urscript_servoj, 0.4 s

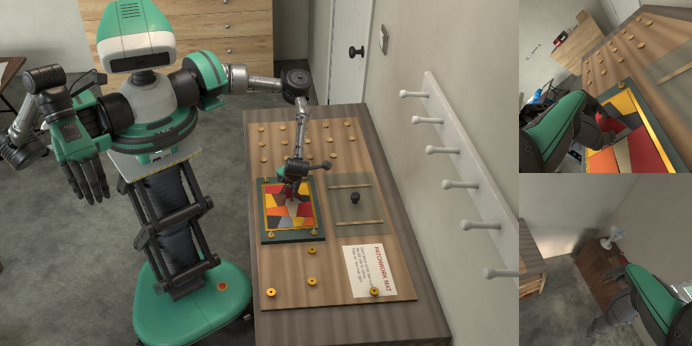R joints 123 44 -66 67 -102 107 -159, 507 -305 592, 0 0 -100, 100 0 0, 96, tips 15 -12 123, 21 106 124, 4 106 125, -13 107 122, -28 104 102. L joints 74 64 -90 104 91 -112 -161, 333 337 80, -2 0 -100, 92 -39 -2, 17, tips 15 -25 125, 15 -68 126, 7 -45 62, -10 -43 56, -22 -42 51. Torso joints 342. Base. Camera 1401 -438 1319, -64 39 -66, 54 84 -4
servoj([2.1496, 0.7685, -1.1487, 1.1776, -1.7836, 1.8622, -2.7810]) # right
rq_move(0) # right
set_thumb([0.015, -0.012, 0.123]) # right
set_index([0.021, 0.106, 0.124]) # right
set_middle([0.004, 0.106, 0.125]) # right
set_ring([-0.013, 0.107, 0.122]) # right
set_little([-0.028, 0.104, 0.102]) # right
servoj([1.2902, 1.1128, -1.5632, 1.8067, 1.5796, -1.9613, -2.8101]) # left
rq_move(210) # left
set_thumb([0.015, -0.025, 0.125]) # left
set_index([0.015, -0.068, 0.126]) # left
set_middle([0.007, -0.045, 0.062]) # left
set_ring([-0.010, -0.043, 0.056]) # left
set_little([-0.022, -0.042, 0.051]) # left
set_torso([0.342])
set_base([0.000, 0.000, 0.0000])

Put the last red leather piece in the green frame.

servoj([2.1483, 0.7693, -1.1488, 1.1789, -1.7835, 1.8612, -2.7805]) # right
servoj([1.2860, 1.1055, -1.5761, 1.7987, 1.5691, -1.9486, -2.8183]) # left
rq_move(250) # left
set_thumb([0.016, -0.040, 0.121]) # left
set_index([0.017, -0.055, 0.122]) # left
set_ring([-0.011, -0.043, 0.056]) # left
set_base([0.000, 0.000, 0.0001])
